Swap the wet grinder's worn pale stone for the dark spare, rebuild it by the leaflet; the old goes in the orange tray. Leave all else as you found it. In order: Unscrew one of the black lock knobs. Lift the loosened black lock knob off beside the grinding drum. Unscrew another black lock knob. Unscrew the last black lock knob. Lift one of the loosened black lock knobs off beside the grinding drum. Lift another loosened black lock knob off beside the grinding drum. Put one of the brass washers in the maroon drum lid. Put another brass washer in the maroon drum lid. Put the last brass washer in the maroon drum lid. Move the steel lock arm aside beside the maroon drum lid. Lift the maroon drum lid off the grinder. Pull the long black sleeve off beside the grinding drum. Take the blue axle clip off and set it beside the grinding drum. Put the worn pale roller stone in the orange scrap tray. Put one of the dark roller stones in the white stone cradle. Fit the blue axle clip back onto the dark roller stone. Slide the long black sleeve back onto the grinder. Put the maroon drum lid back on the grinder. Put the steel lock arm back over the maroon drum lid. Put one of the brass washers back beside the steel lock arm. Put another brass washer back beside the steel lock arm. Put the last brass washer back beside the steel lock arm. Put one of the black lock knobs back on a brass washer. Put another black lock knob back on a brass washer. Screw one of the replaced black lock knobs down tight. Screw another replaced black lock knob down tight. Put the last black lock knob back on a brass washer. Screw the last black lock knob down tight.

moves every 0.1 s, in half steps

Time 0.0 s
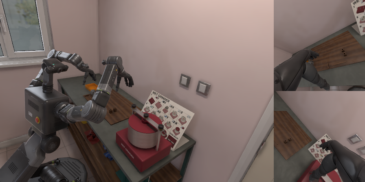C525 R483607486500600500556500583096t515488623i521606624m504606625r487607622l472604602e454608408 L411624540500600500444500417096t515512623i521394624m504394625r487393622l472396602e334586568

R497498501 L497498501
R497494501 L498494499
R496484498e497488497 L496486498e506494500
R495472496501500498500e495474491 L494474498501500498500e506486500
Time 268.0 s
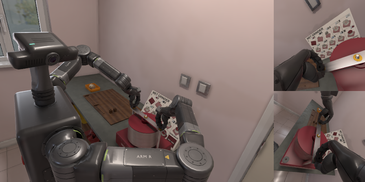C525 R543630420500600499464501593023t513526624i524563625m506565625r490543556l478542551e544588323 L504630470500600501439500421024t516473624i523435626m507434625r490458556l478458551e421557482

R496502500503586499500t506522494 L499500497500584500500
R496502500502582501500 L499500497500580500500e444524525
R497502501500578500500e496460500 L499500497498578499500
R497502501500576500500 L499500497498576499500
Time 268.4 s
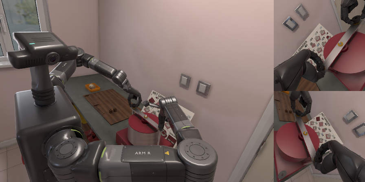C525 R543630420500600499532500595023t514525624i524563625m506564625r490543556l478542551e543580318 L504630470500600501402500478024t515473624i523435625m507434625r490458556l478458551e408562488

R496502500500574500500 L499500497500574500500
R496502500500572500500e496474535 L499500497500572500500
R496502500500572500500 L499500497500572500500
R497500501501574498500t506523493 L496500498500574500500
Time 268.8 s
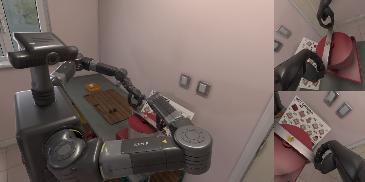C525 R544630420500600500577500564023t514526624i524563625m506565625r490543556l478542551e543575325 L505630470500600501405500532024t515474624i523436625m507435625r490458556l478458551e406570491

R497500501501576498500 L496500498499576502500
R497502501498582499500e488488577 L498500499499582502500
R497502501498594499500 L496500498499594502500
R497500501500604500500e475496598 L496500498500604500500
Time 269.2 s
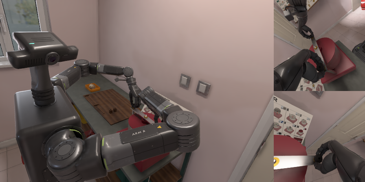C525 R544630420500600500600500504023t514526624i524563625m506565625r490543556l478542551e540573341 L504630470500600501444500583024t515474624i523436625m507435625r490458556l478458551e415580491

R497502501500608500500e464476593 L498500499500608500500
R498502499498610499500e448452595 L498500499500610500500
R498500499499610497500e449468587 L496500498501610503500
R500500500499592497500t504514497i499495499m500493498e462492567 L496498498501592503500t501486497i499507498m499506498
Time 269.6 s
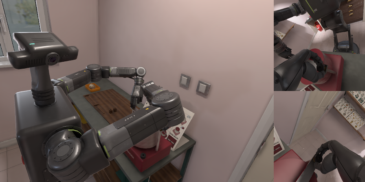C525 R544631420500600500572500431023t514526624i524564625m506565625r490543556l478542551e531566360 L504630470501600499522500598024t515474624i523436625m507435625r490458556l478458551e436584483

R500500500500550500500t501502500i500499500m500499500 L499498497502550501500t501498500i500501500m500501500
R500500500501518498500t500499500i500501500m500501500 Lt500501500i500499500m500499500
Rt501498500i500501500 L498500499504502502500t500501500i500498500m501498500
R497500501500484500500t501498500i500502500m500501500 L498500499502484501500t500501500i500498500m500497500
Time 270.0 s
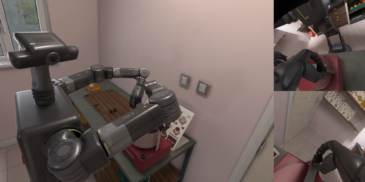C525 R544631420501600500562499422027t514524624i524565625m506567626r490543556l478542551e529566364 L504631470500600500534500594028t516476624i523434626m507433625r490458556l478458551e442584480

R498500499499440502500t501498500i500503500m500502500 L498498499500440500500t500502500i500497500m500497500
R496498498500404500500t500496500i500506500m500506499r500498502l500499502e520472441 L496498498500404500500t499505500i500493500m500494500r500501502l500501502e413496549
R495496496500392500500t500497500i500506500r500499503 L496496498500390500500t499503500i500493500m500495500r500501504l501502503
R495494496500392500500t501498500i500505500r500498507l501498506 L497494497501390498500r500503505l501502506e396482537
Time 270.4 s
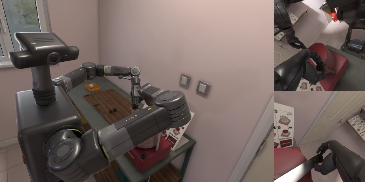C525 R544631420500600499598500480036t514520624i524571625m506573625r490542558l478541553e533562353 L504631470500600501466499594038t515480624i524427626m507427625r490459559l478460553e426583488

R500496496502392501500m501501500l500499503 L499496497501390498500i500499500r500501506l500501503
R502498496502398501500l501498504e526504409 L502496496499396497500r500500504e419464514
R502500496500412500500r500500502l501499503 L502496496499410497500r500499503l500500502
R502498496500420500500r500500502l501499503 L499496497499420497500r500500502e458450496
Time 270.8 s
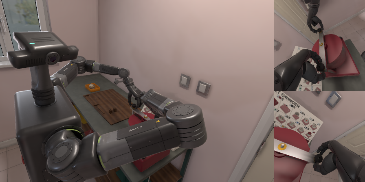C525 R543631420501600499586500551038t515520624i524573625m507573625r490541563l479539558e538562334 L504630470500600501412499547038t515480624i524426626m507427625r490459564l478460557e409576492

R501500498501426503500r500500502 L499498497499424497500r500500502
R501498498501430503500r500500502l500500501e508512445 L499496497501428498500l500500502
R501498498502432501500l500500501 L499496497500432500500r500500501
R501498498502432501500r500500501e505514467 L499498497500432500500e510478491
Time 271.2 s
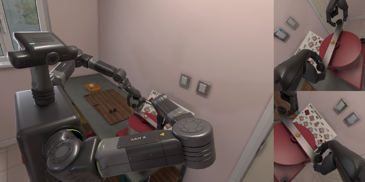C525 R543631420500600499547500588038t515520624i524573625m507573625r490540565l479539559e540566322 L504630470500600500400500495038t515480624i524426626m507427625r490460566l478460559e406563489

R501500498499432502500 L499498497500430500500l501501501e516512502
R500496500500430500500 L500498500500426500500e528528505
R498498499502426501500e516570492 L500498500501424498500
R498498499500422500500e519596506 L498498499500420500500
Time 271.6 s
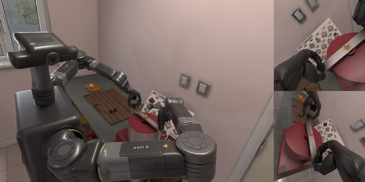C525 R543631420500600499494501600038t515520624i524573625m507573625r490540566l479539560e542574319 L504630470500600500418501442038t515480624i524426626m507427625r490460566l479461560e411566489

R502498496500416500500e515596528 L501496498500416500500
R500498496500408500500 L501496498500410500500
R499500497499398502500 L498498499500398500500
R497498501500392500500t500504500i500496500m500496500e492534598 L496498498499392502500t500495500i500506500m500505500
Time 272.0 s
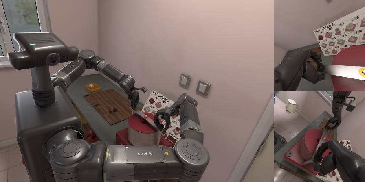C525 R544630420500600499438501578038t515520624i524573625m507573625r490540566l479539560e544589329 L505630470501600500466500406038t515480624i524426626m507427625r490460566l479461560e427563482

R495498502500388500500 L496500498499388502500
R496500500498388499500t500504500i500496500m500496500 L496498498499388502500t500495500i500506500m500505500e583506450
R496498500499388497500t500504500i500496500m500496500 L494500498499390502500t500495500i500507500m500505500e575488438
R496496500499414497500i500496500m500496500 L497498497499414502500t500501500i500506500m500505500e552484448
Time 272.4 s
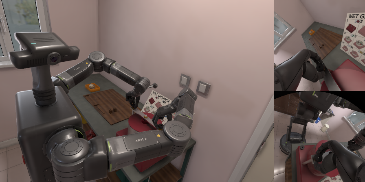C525 R544631420499600501400499497028t515525624i524568625m507568625r490540566l479539560e539591353 L505630470501600501554500416027t515475625i524434626m507433626r490460566l479461560e444562471

R494494498498460499500t500503500i500496500m500496500 L497494497500458500500t500501500m500502500
Rt500498500i500501500m500496500 Lt501491498i499505498m500504498r500500499l500500499
Rm500496500 Lt502481495i499507497m499507497r500500497l500500497
R499498497499524497500t500508498i499496499m499498499l500500499 L498498495500526500500t503474492i498511496m499509496l501500497
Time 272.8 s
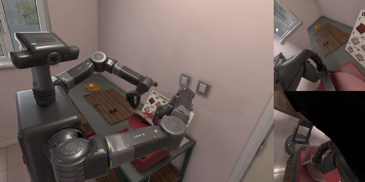C525 R543630420499600500401499490028t515523624i524568625m507564625r490540566l479539560e537590358 L504630470500600500561500421024t515474624i524435626m506434625r490460564l479461558e447561468

R499498497499568497500t501517496i499491498m499494497r500500497l500500497 L499498497500570500500t502476493m499509496r500500497
R500498496499600497500t501518496i499491498m499493497l501500497e534510395 L498496499500600500500i498513496m500510496r500500497l501499497
R499498497501612498500t503519496i499491498m500491497 L496496498500610500500
R499498497500612500500t505520494i498490497m500490496r500500497l501501497 L496496498500610500500r500500497
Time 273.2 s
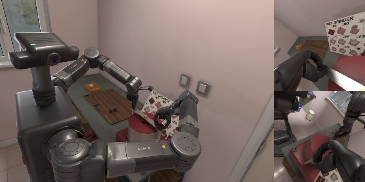C525 R544631420501600499419501558023t513527624i524566625m506565625r490540563l479539557e543592339 L504630470500600500492500400023t516473624i525435626m506435625r490460561l479460555e436558475

R497498497502610501500t505521494e513490399 L498496499500606500500r500500497l500500498
R496498498502604501500r500500497 L498496499500602500500
R494496498503594499500r500500497l500500498e501466435 L496496498501594498500t500478493r500499497l500500498e421518539
R496496498503588499500 L498496499501586498500
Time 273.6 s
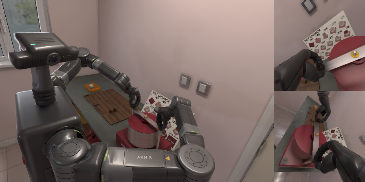C525 R544631420501600499473501596023t513527624i524566625m506565625r490540560l479540554e544588321 L504630470500600501432500427023t516473624i525435626m506434625r490460558l479460553e418561485

R496498498502584501500t505521494i499489497r500501497l500500498 L498496499498582499500
R494496500502582501500e495460496 L498496499498580499500i497513496r499499499l500499499
R494496500501582498500e494452508 L498496499498580499500
R494496500501578498500t506521493r499501499l500501499 L498496499498576499500
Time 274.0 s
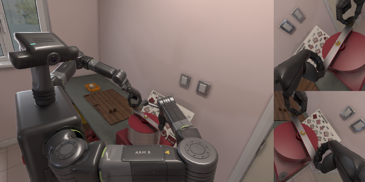C525 R544631420500600499541501591023t513527624i524566625m506565625r491541557l479540552e543579318 L504630470499600500401499487023t515473624i524435626m506434625r490458557l479459551e407567490

R496498500501574498500 L498496499501574498500r500498499l500499499
R496498500501572498500 L498496499501574498500
R495496502501576498500i498489497r500501499l500501499e494476556 L498496499500576500500
R495496502500578500500 L498496499500578500500
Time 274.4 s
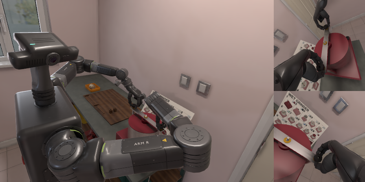C525 R544631419500600500583500556023t514527624i524566625m506564625r490542556l478541551e543575327 L504630470499600501409499541023t515473624i524435626m506434625r490457556l478458551e406575492

R495496502500582500500 L498496499500582500500
R497496503501594498500e483486590 L498496499500594500500
R497496503501604498500 L498496499500604500500
R497496503499606497500e466484599 L500496500500606500500e597518475
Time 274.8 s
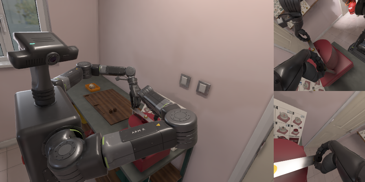C525 R543631419499600500599500488023t514527624i524566625m506564625r490543556l478542551e539573344 L504631470500600500459500591023t516473624i524435626m506434625r490457556l478458551e418583491

R497498503498610499500e451456599 L500496500500610500500
R498496504501610498500e448460591 L499496497502610501500
R499496502501598498500t504515496i499492498m500493497e453474572 L499496497502598501500t499484495i498510497m500507497
R499496502501560498500t501504499i500498499m500498499 L499496497501560503500t500495499i500503499m500502499
